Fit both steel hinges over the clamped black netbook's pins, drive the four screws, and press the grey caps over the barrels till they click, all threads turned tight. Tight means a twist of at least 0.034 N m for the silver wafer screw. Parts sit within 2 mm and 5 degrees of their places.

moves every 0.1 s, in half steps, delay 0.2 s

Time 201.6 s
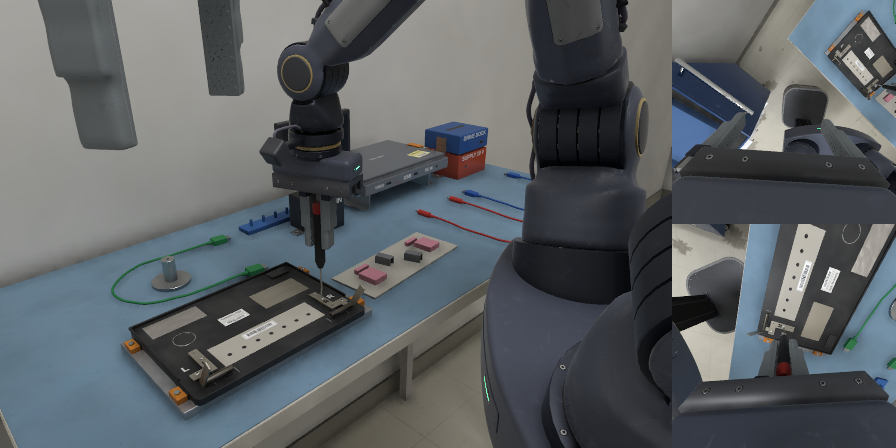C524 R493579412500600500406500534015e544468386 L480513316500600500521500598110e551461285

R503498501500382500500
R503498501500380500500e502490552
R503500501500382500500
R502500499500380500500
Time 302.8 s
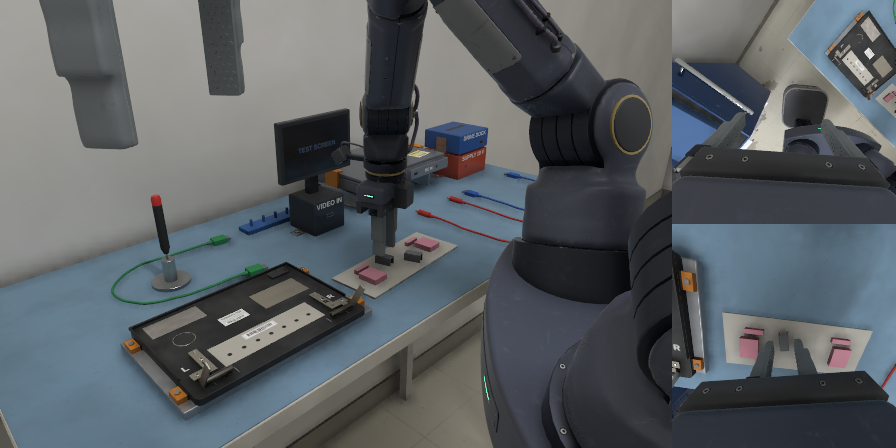C524 R519602451500600500552500585029e518482401 L480513316500600500521500598110e551461285

hold
hold
R500500500
R500500500500500500496
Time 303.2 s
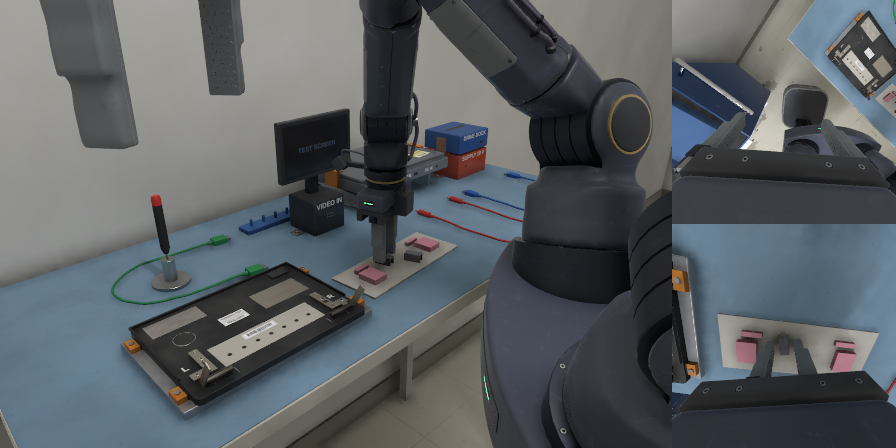C524 R519604451500600500552500585029e517484402 L480513316500600500521500598110e551461285

hold
hold
hold
R503498501498500501496
hold
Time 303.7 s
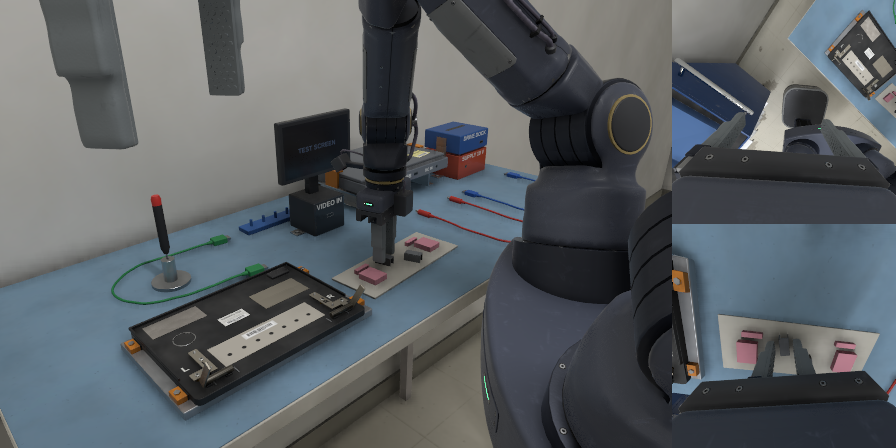C524 R518604451500600500552500585025e517484402 L480513316500600500521500598110e551461285

R503500501500500500496
hold
R502500499500500500496
hold
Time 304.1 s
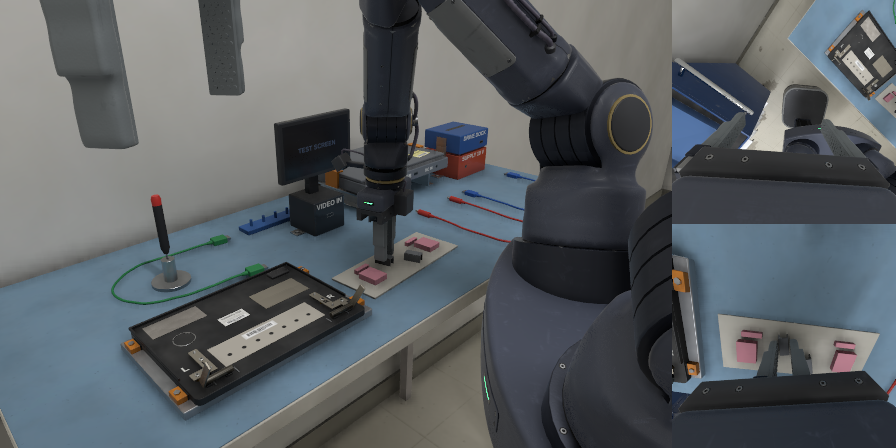C524 R519604451500600500552500585017e517484403 L480513316500600500521500598110e551461285

R502498499500500500496
hold
R503500501501500502496
hold
